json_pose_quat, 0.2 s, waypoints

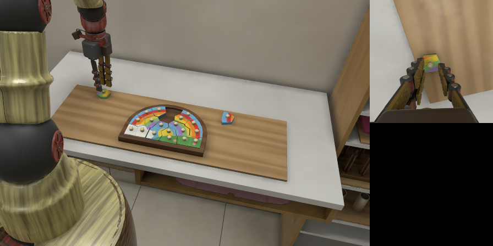R 577 252 64, 0 -1 -100, -100 1 0, 28. Base. Camera -235 -396 792, 69 28 -67, 42 -91 5
{"arm": {"position": [0.577, 0.252, 0.064], "rotation": [0.005, 0.704, -0.711, 0.002], "gripper": 0.028}, "base": [0.000, 0.000, 0.000]}

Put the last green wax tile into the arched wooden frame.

{"arm": {"position": [0.579, 0.253, 0.045], "rotation": [0.006, 0.701, -0.713, -0.001], "gripper": 0.000}, "base": [0.000, -0.001, 0.000]}
